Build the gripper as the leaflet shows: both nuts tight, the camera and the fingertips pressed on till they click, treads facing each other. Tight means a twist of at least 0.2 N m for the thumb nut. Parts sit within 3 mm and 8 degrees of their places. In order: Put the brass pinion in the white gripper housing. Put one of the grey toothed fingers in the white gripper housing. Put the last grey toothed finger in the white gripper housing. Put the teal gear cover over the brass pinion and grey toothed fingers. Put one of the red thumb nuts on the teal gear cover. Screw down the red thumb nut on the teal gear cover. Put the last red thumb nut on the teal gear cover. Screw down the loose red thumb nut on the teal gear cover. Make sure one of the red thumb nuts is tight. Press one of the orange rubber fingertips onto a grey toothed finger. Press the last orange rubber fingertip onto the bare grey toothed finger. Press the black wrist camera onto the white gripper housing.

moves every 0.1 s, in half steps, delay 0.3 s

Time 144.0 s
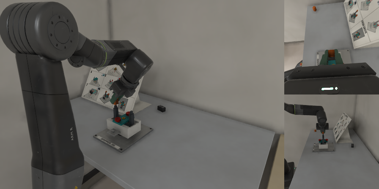C522 R470584442452578539563500578019e454505344

R499502499
R499504499
R500506500
R500508500
R499508499
R499508499
R501508499
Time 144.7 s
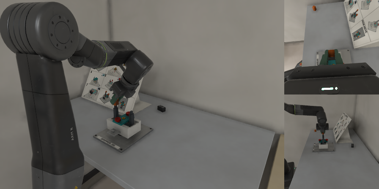C522 R470585442452578539563500578019e454505344

R501510499
R499510499
R499508499
R500506500
R500508500
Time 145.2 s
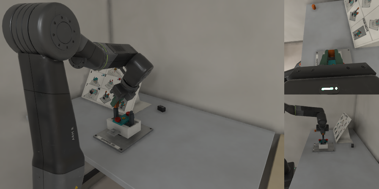C522 R470588442452578539563500578019e454506345

R500504500
R500500500
R499496499
R499496499501500499500
hold
hold
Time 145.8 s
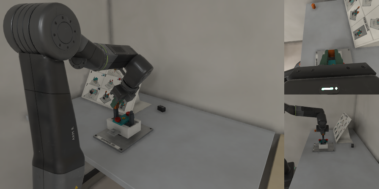C522 R470588442452579539563500578019e454506345

R500496500500500500515
R500496500500500500509
hold
hold
hold
hold
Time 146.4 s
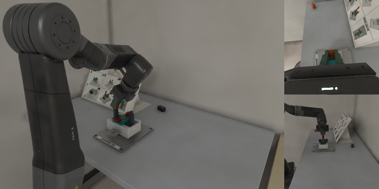C522 R470588442452579539563500578019e454506345

hold
hold
R500474497
R494450503
R469450522500504500500
R441466545500510500516
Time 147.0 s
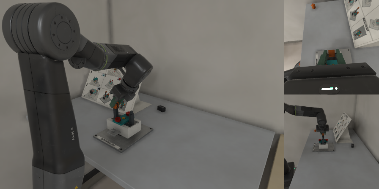C522 R470587442452579539563500578028e454506345

R425486557500512500500
R416500559500512500500
R412508557500512500500
R409512554500512500500
R409516552501514501500
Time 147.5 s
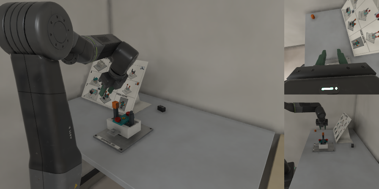C522 R457578453455579542568500573044e452505343

R408518547501514501500
R407520543500512500500
R406522542500512500500
R404524537501512501500
R405524534503512500500
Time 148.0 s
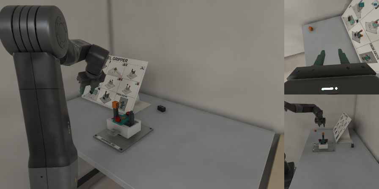C522 R431582468461579547577500564044e448506351

R405526529500512500500
R405528526500512500500
R405530523501512501500
R404534519501512501500
R404538516501512501500
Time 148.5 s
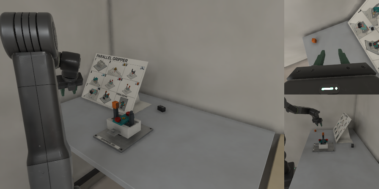C522 R405589478467580551584500555044e439509361

R407540513501512501500
R420546510500510500500
R435548505500508500500
R457542503
R480532499501502501500
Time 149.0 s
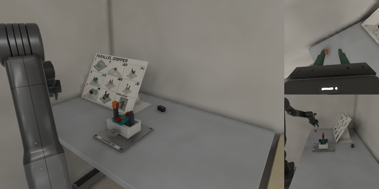C522 R378600483473579554589500545044e425515371

R495516497
R500504497
R501500499
hold
hold
